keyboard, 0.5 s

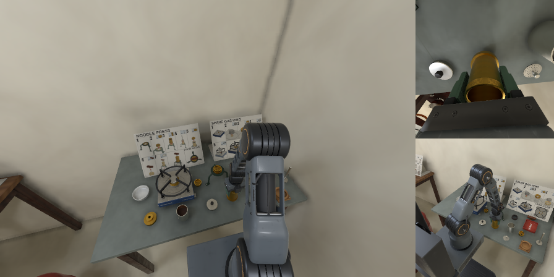R 143 723 414, 0 100 -1, 96 0 28, 55. Base. Camera 803, 0 64 77, 100 0 0

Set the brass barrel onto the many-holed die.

> a7 r59 w28 q48 x10
